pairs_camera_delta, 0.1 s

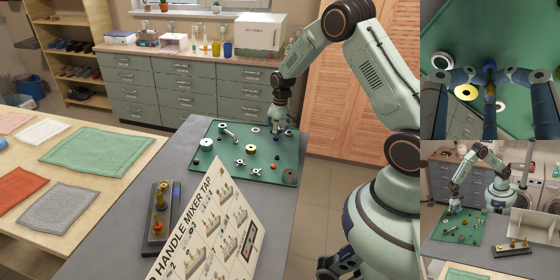R 290 -30 1204, 4 81 59, -99 10 -7, 4, tips 0 -10 132, 9 5 132, -9 5 132. Base. Camera 738, -5 -81 -59

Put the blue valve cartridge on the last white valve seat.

position x=-1 y=+0 z=-1 rotation rx=+0.0 ry=-0.1 rz=+0.0 grip=-4 thumb thumb_x=+0 thumb_y=+13 thumb_z=-10 index index_x=-18 index_y=-10 index_z=-17 middle middle_x=+18 middle_y=-10 middle_z=-16
